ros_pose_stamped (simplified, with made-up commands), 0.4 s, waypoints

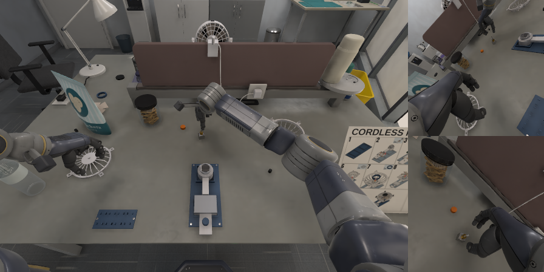R 659 12 102, 0 0 -100, 98 19 0, 42, tips 15 18 125, 24 75 125, 6 75 126, -10 40 66, -22 40 60. L 410 345 173, 0 0 -100, -91 42 0, 50, tips 15 -14 124, 23 -79 125, 6 -79 125, -10 -40 66, -21 -39 59. Base. Head 0 48. Camera 112 1 624, 67 0 -74, 0 -100 0
right_pose: {position: {x: 0.6589, y: 0.0115, z: 0.1022}, orientation: {x: 0.638, y: 0.770, z: -0.002, w: 0.001}}
right_gripper: {position: 0.0424}
right_thumb: {thumb_x: 0.0152, thumb_y: 0.0179, thumb_z: 0.1246}
right_index: {index_x: 0.0241, index_y: 0.0751, index_z: 0.1255}
right_middle: {middle_x: 0.0062, middle_y: 0.0755, middle_z: 0.1255}
right_ring: {ring_x: -0.0100, ring_y: 0.0404, ring_z: 0.0661}
right_little: {little_x: -0.0217, little_y: 0.0395, little_z: 0.0596}
left_pose: {position: {x: 0.4099, y: 0.3452, z: 0.1728}, orientation: {x: -0.539, y: 0.842, z: -0.001, w: 0.001}}
left_gripper: {position: 0.0498}
left_thumb: {thumb_x: 0.0152, thumb_y: -0.0142, thumb_z: 0.1244}
left_index: {index_x: 0.0235, index_y: -0.0790, index_z: 0.1252}
left_middle: {middle_x: 0.0062, middle_y: -0.0789, middle_z: 0.1251}
left_ring: {ring_x: -0.0102, ring_y: -0.0403, ring_z: 0.0658}
left_little: {little_x: -0.0214, little_y: -0.0388, little_z: 0.0592}
base: {forward: 0.0000, left: 0.0000, turn_left: 0.000}
head: {pan: -0.001, tilt: 0.837}

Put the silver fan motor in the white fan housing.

right_pose: {position: {x: 0.6621, y: 0.0110, z: 0.0523}, orientation: {x: 0.631, y: 0.776, z: -0.001, w: -0.002}}
right_gripper: {position: 0.0421}
right_thumb: {thumb_x: 0.0154, thumb_y: 0.0178, thumb_z: 0.1246}
right_ring: {ring_x: -0.0101, ring_y: 0.0404, ring_z: 0.0657}
right_little: {little_x: -0.0215, little_y: 0.0396, little_z: 0.0597}
left_pose: {position: {x: 0.4103, y: 0.3452, z: 0.1726}, orientation: {x: -0.539, y: 0.842, z: -0.001, w: 0.000}}
left_thumb: {thumb_x: 0.0153, thumb_y: -0.0142, thumb_z: 0.1244}
left_index: {index_x: 0.0235, index_y: -0.0792, index_z: 0.1252}
left_middle: {middle_x: 0.0062, middle_y: -0.0791, middle_z: 0.1251}
left_ring: {ring_x: -0.0102, ring_y: -0.0404, ring_z: 0.0657}
left_little: {little_x: -0.0215, little_y: -0.0389, little_z: 0.0592}
head: {pan: -0.003, tilt: 0.836}
